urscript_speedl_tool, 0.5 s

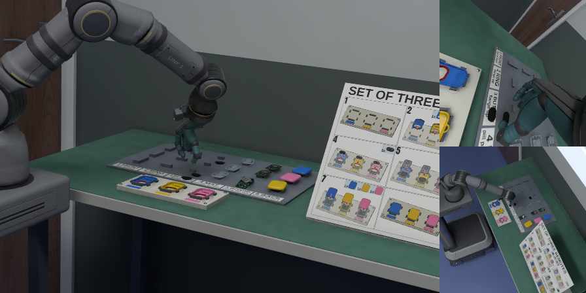R -48 462 1641, 10 99 -7, -48 11 87, 29, tips 13 7 96, 14 61 92, 6 37 62. Base. Camera 503, 1 25 97, 100 -6 0

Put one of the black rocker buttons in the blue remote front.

speedl(in_tool([-0.170, 0.134, 0.033, -0.10, 0.15, 1.11]), a=5)
rq_move(209)
set_thumb([0.001, 0.023, -0.005])
set_index([0.004, -0.018, -0.006])
set_middle([0.000, 0.000, -0.004])
set_base([0.000, 0.000, 0.000])
